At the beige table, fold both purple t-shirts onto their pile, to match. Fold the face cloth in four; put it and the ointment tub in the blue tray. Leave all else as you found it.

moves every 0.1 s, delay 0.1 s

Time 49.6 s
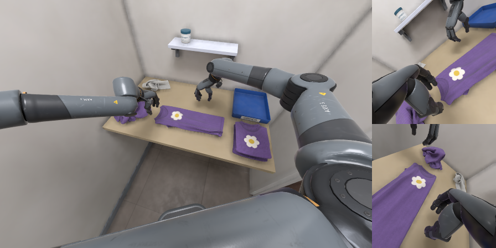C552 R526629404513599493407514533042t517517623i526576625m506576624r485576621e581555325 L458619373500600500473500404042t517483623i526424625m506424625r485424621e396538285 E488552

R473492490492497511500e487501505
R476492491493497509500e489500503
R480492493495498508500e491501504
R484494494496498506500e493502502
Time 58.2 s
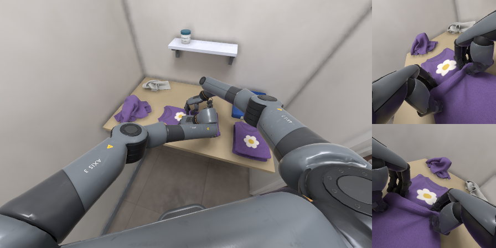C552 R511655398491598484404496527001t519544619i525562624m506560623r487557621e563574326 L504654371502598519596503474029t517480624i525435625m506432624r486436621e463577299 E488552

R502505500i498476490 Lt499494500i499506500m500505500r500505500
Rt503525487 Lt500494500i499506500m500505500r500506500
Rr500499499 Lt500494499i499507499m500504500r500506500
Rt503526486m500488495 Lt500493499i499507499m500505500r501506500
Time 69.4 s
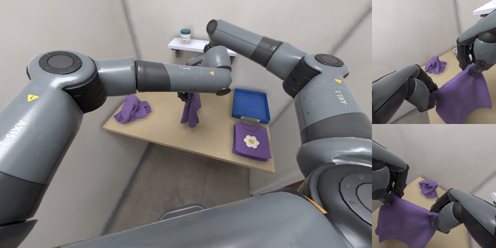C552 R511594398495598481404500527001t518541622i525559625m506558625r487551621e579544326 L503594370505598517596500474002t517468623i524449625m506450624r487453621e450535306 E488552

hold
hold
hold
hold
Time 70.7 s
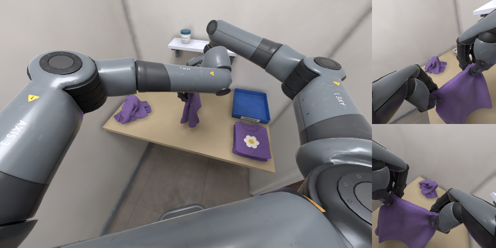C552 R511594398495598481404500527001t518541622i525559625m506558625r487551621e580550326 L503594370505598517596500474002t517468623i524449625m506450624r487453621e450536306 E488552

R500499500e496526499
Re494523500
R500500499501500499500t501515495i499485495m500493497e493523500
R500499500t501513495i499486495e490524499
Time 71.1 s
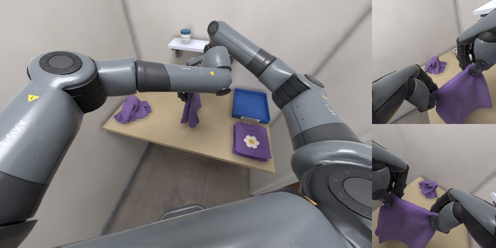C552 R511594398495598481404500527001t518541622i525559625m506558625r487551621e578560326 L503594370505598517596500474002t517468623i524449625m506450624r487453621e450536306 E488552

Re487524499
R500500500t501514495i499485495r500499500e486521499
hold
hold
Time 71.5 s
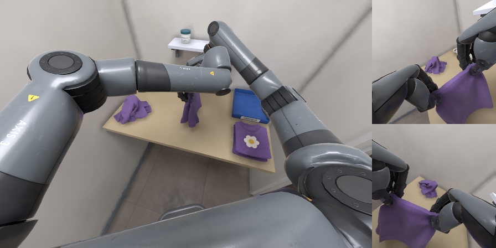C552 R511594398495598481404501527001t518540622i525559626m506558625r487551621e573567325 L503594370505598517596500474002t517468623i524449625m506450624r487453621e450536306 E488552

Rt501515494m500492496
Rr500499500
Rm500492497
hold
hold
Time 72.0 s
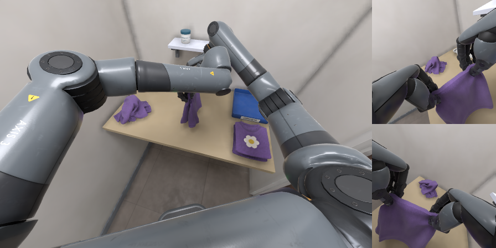C552 R511594398496598481404501527001t518540622i525559626m506557625r487549621e573568325 L503594370505598517596500474002t517468623i524449625m506450624r487453621e450536306 E488552

hold
hold
hold
Re506491501
Re510485501
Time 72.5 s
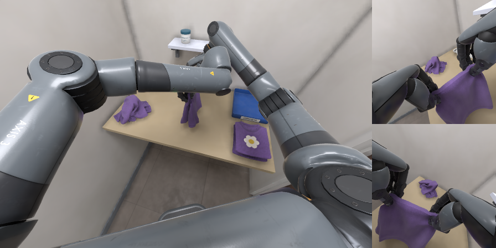C552 R511594398496598481404501527001t518540622i525559626m506557626r487549621e574567325 L503594370505598517596500474002t517468623i524449625m506450624r487453621e450536306 E488552

Rt501517493i499484494m500492496e510482502
R500500499t501515494i499485494e508484502
Rt501517493i499484494e505490501
Rt501515494i499485494
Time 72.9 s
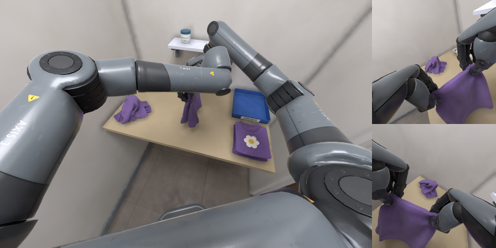C552 R511594398496598481404501527001t518540622i525559626m506557626r487549621e577560326 L503594370505598517596500474002t517468623i524449625m506450624r487453621e450536306 E488552

hold
hold
B499500497
B497500488
B495500474
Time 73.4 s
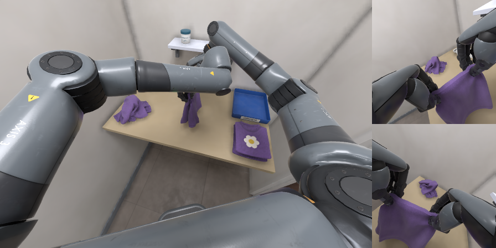C552 R511594398496598481404501527001t518540622i525559626m506557626r487549621e577560325 L503594370505598517596500474002t517468623i524449625m506450624r487453621e450536306 E488552

R502499499 L502499499 B492500460
R504499499500500501500 B489501448
L504499498 B487501439
R503499498 Lt505459479 B485501432
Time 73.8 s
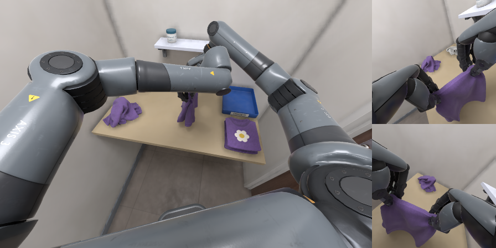C552 R512595398496598481404501527001t518540622i525559626m506557626r487549621e578560325 L504594370505598517596499474002t517468623i524449625m506450624r487453621e450536306 E488552

B484501427
B483501424
L500499499 B483501424
B483501426
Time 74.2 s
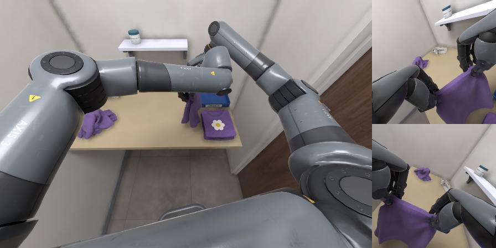C552 R512594398495598481404500527001t518540622i524558626m506557626r487549621e581560322 L504594370505598517596500474001t517468623i524449625m506450624r487453621e453536307 E488552

B485501430
B486501437
B488501447
R498500500 Lt505459479 B491501459
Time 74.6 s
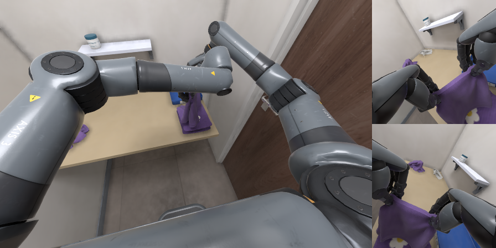C552 R512594398495598481404500527001t517540622i524558626m506557626r487549621e577561325 L504594370505598517596500474001t518468623i524449625m506450624r487453621e450536306 E488552

R497500500 L497500501 B494500471
R497500501i499486495 B496500485
R496500501 L496501501
hold
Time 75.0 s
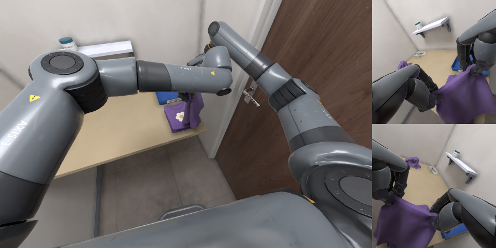C552 R512594398495598481404500527001t517540622i524558626m506557626r487549621e577561326 L503594370505598517596500474001t518468624i524449625m506451624r487453621e450536306 E488552

hold
R500500500
hold
hold
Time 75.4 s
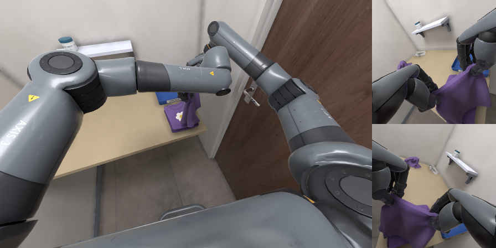C552 R511594398495598481404500527001t517540622i524558626m506557626r487549621e577560325 L503594370505598517596500474001t518468624i524449625m506451624r487453621e450536306 E488552

hold
hold
hold
hold
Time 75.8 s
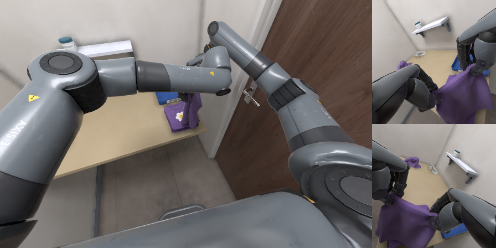C552 R511594398495598481404500527001t517540622i524558626m506557626r487549621e577560325 L503594370505598517596500474001t518468624i524449625m506451624r487453621e450536306 E488552

hold
hold
hold
hold
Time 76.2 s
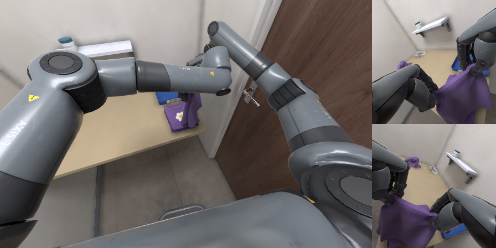C552 R511594398495598481404500527001t517540622i524558626m506557626r487549621e577560326 L503594370505598517596500474001t518468624i524449625m506451624r487453621e450536306 E488552

hold
hold
hold
R499500501500501500500 L498500502500501500500
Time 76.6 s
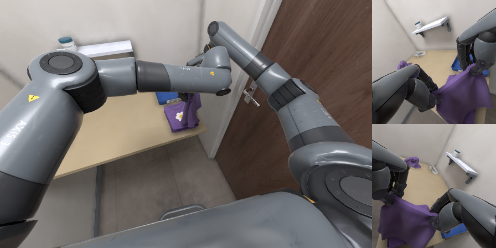C552 R511594398495598481404500527001t517540622i524558626m506557626r487549621e577560326 L503594370505598517596500474001t518468624i524449625m506451624r487453621e450536306 E488552

R499500503500503500500 L496500504500503500500
R498499505500505500500 L493500506500505500500
R497499506500507501500 L491500508501507500500
R497500507501508501500 L489499510501508500500
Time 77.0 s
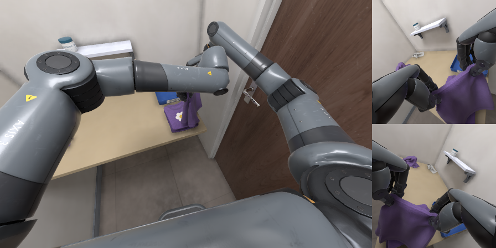C552 R511594399494598481405500530001t517540622i524558626m506557626r487549621e577560326 L502594372506598517595500470001t518468624i524449625m506451624r487453621e448536306 E488552

R497500508501509500500 L489499512501509500500
R496500508501509500500 L488500512500510501500
R496499509501509501500 L488500512501510501500
R496500509500510501500 L487499513501510500500
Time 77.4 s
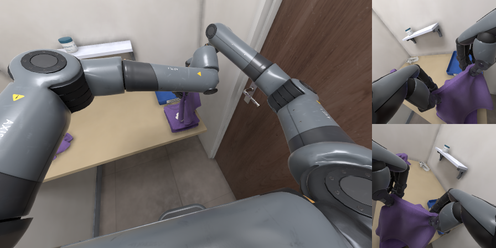C552 R509594403491598483410499544001t517540622i524558626m506557626r487549621e577561325 L496595377507598517590501456001t518468624i524449625m506451624r487453621e441535306 E488552

R496500508500510501500 L487499513501510500500
R496500508501509500500 L488500514500509500500
R496500508501509500500 L488500514500509500500
R495499508501510501500 L488500515501510500500e489497498
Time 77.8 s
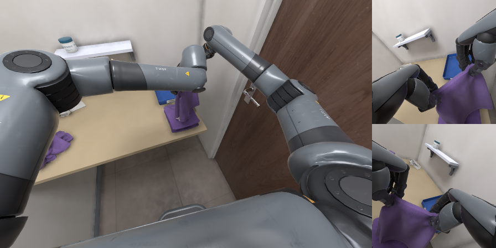C552 R508594407488598485417499556001t517540622i524558626m506557626r487549621e577561326 L491594383510598516583501444001t519468624i524449625m506451624r487453621e435535305 E488552

R495499508500510501500 L488500514501510500500
R496500508500510500500 L487498514501510501500
R495500508501510500500 L487499514501509501500
R495500507501509500500 L488500515501509500500
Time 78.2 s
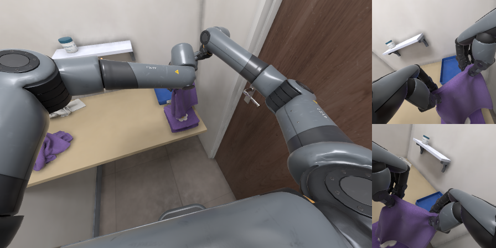C552 R506594410486598487425498566001t517540622i524558626m506557626r487549621e576561326 L486594389511598516575503433001t519468624i524449625m506451624r487453621e432534304 E488552

R495499507501509501500 L489500515500510500500
R495499508501510501500 L488499515500510500500
R495500508501510500500 L488499515501509500500
R495500507500509500500 L489500515501509500500
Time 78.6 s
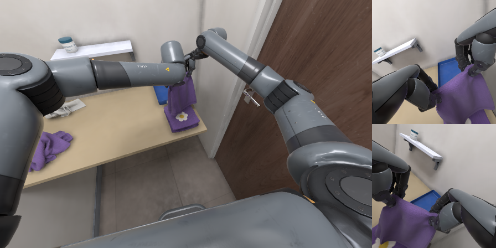C552 R503594414483598490436497576001t517540622i524558626m506557626r487549621e575562326 L481594395512598514564503423001t519468624i524449625m506451624r487453621e428536303 E488552

R494499507500509501500 L489500515501510500500
R494499507501510501500 L489499516501510500500
R494500507501510500500 L489499516501510500500e497499499
R494500506501509500500 L489499515501509500500e497501499
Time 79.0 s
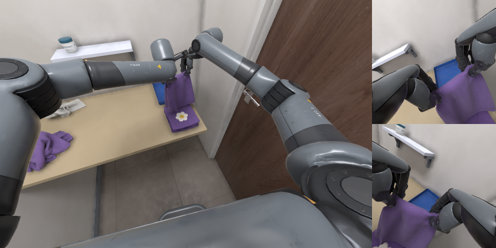C552 R501594418481598493449496586001t516540622i524558626m506557626r487549621e572562327 L476594403514598513551504414001t519467624i524448625m506451624r487453621e426537303 E488552

R494499506501509500500 L489499515501509500500e498503500
R494500506501509500500 L490501514500509500500
R495500506501508500500 L492500512501508500500
R497500504500506500500 L495500509501505500500
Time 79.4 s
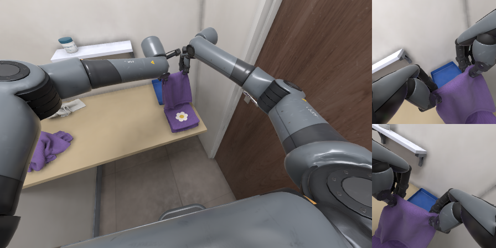C552 R498595421481598497460495592001t516540622i524558626m506557626r487549621e569562327 L471595409516598511539504408001t520467624i524449625m506451624r487453621e425539303 E488552

R498499502500504500500 L496499506501503500500
L498499503500502500500
hold
R500500500
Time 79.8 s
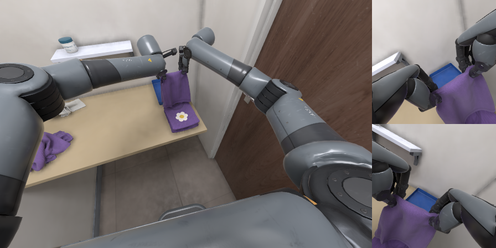C552 R497595421480598498465495593001t516540622i524558626m506557626r487549621e568562328 L470595411516598511535505406001t520467624i524448625m506451624r487453621e426539303 E488552

hold
hold
hold
hold
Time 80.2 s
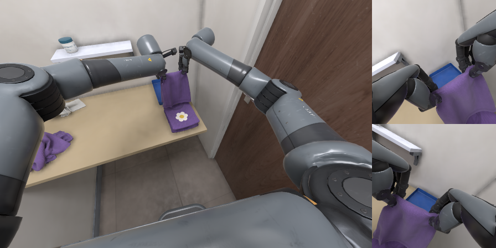C552 R497595422481598498465495593001t516540622i524558626m506557626r487549621e568562328 L470595411516598511535505407001t520467624i524448625m506451624r487453621e426539303 E488552

hold
hold
hold
hold
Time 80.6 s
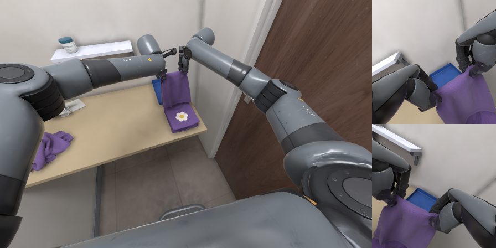C552 R497595422481598498465495593001t516540622i524558626m506557626r487549621e568562328 L470595411516598511535505407001t520467624i524448625m506451624r487453621e426539303 E488552

hold
hold
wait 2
Re496509499
Re491517498
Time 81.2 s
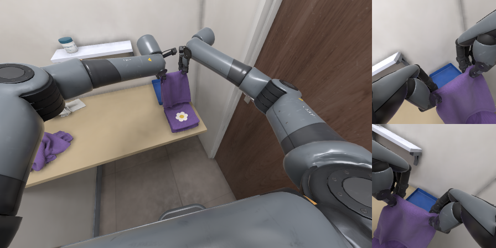C552 R497595422481598498465495593001t516540622i524558626m506557626r487549621e568563328 L470595411516598511535505407001t520467624i524448625m506451624r487453621e426539303 E488552

Re488520497
R500499500e486519497
Re484518497
hold
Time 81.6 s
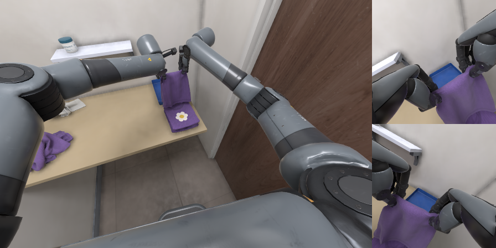C552 R497594422480598498465495593001t516540622i524558626m506557626r487549621e562571326 L470594411516598511535505407001t520467624i524448625m506451624r487453621e426539303 E488552

hold
hold
hold
hold
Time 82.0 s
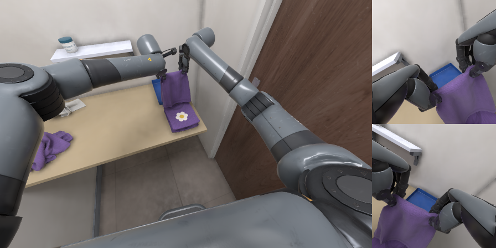C552 R497594422481598498465495593001t516540622i524558626m506557626r487549621e561572326 L470594411516598511535505407001t520467624i524448625m506451624r487453621e426539303 E488552

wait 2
R499500502501500501500 L499500502501500500500
R498500506503500501500 L499500505503500501500
R497500509505500501500 L497500509504500502500
R496500510506500502500 L496500511506501502500
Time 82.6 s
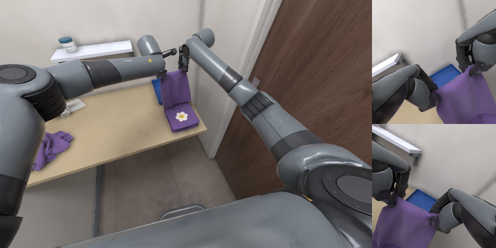C552 R497594423480598501465492593001t516540622i524558626m506557626r487549621e561572326 L469594413515598514535508407001t520467624i524448625m506451624r487453621e426540303 E488552

R496501510507501503500 L497501511507501502500
R496502510508501503500 L497502509508500502500
R497503508508500503500 L498502507508500503500
R498503505508500503500 L498503505508500503500
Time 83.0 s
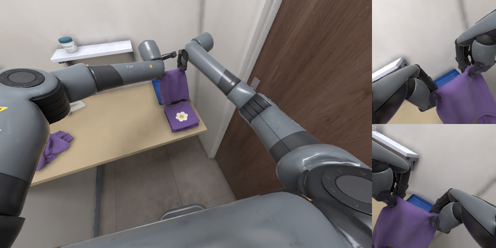C552 R495595429475596512466480592001t516540622i524558626m506557626r487549621e560574325 L467595418511596525534520408001t520467624i524448625m506451624r487453621e427543304 E488552

R500504502508500503500 L500505502508500503500
R501506499507500503500 L501507499507500502500e496502499
R502509496506500503500 L502510496506500502500e494503498
R502512493505500502500 L502512493505500501500
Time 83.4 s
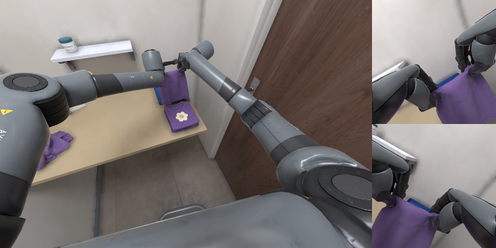C552 R495598429471593522467469589001t516540622i524558626m506557626r487549621e563580322 L468598419507593535533531411001t520467623i524448625m506451624r487453621e425544303 E488552

R503513492503500501500 L503513491503500501500
R503512492502500501500 L502511491503500501500
R503510490502500501500 L503509491
R504508489502500501500 L504509490501501500500
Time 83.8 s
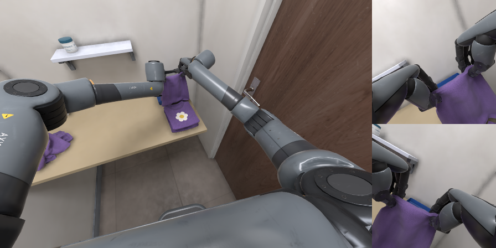C552 R496603426470592525467465588001t516540622i524558626m506557626r487549621e566585320 L468602415506592539533535412001t520467623i524448625m506451624r487453621e423547302 E488552

R504507489 L505507488501501500500
R504507488 L504507488501500501500
R504507488501500501500 L504507488501500501500
R505507488 L504508488
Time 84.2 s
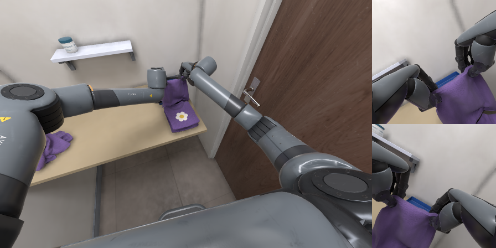C552 R497606421469591527467463587001t516540622i524558626m506557626r487549621e570589316 L471606411505591540532536413001t520467623i524448625m506451624r487453621e420549301 E488552

R504508488501500500500 L504508488501500500500e496501499
R504508489 L504507488
R504508489 L504507489
R504507489 L504508490
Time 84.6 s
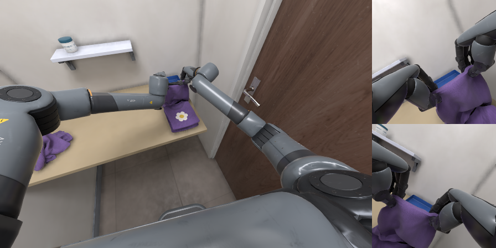C552 R499609416469591528468462587001t516540622i524558626m506557626r487549621e575594311 L473609405505591541532538413001t520467623i524448625m506451624r487453621e418550300 E488552

R504509489 L503509490
R504509490 L504509489
R503508490 L504508489
R503508490 L504508490
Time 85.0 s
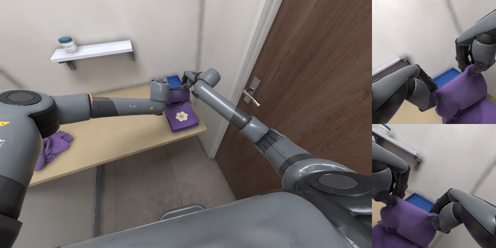C552 R501613411469591528467462587001t516540622i524558626m506557626r487549621e578597307 L474613401505591541532538413001t520467623i524448625m506451624r487453621e417552300 E488552

R503508490 L503508491
R503507492 L503507492e499500499
R502505494 L502505494
R502503496 L502503496
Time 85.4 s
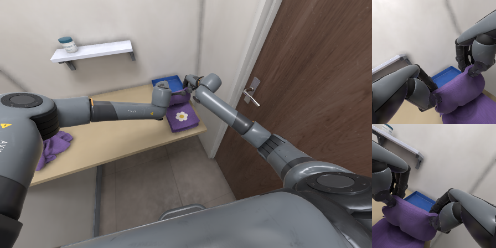C552 R502616408469591528467462587001t516540622i524558626m506557626r487549621e579600304 L475616398505591541532538413001t520467623i524448625m506451624r487453621e416553299 E488552

R501502498 L501502497
hold
hold
L500500500
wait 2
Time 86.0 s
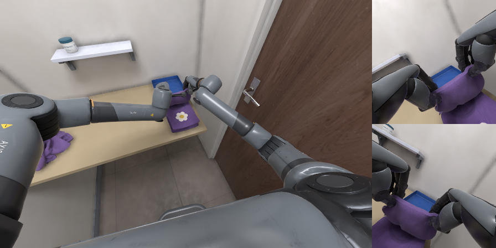C552 R503617407469591528467462587001t516540622i524558626m506557626r487549621e580600304 L476617397505591541532537413001t520467623i524448625m506451624r487453621e416553299 E488552

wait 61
R501502498 L500501499
R501503497 L501503497
R502505495 L502506495
R502506493501500501500 L502507493501500500500
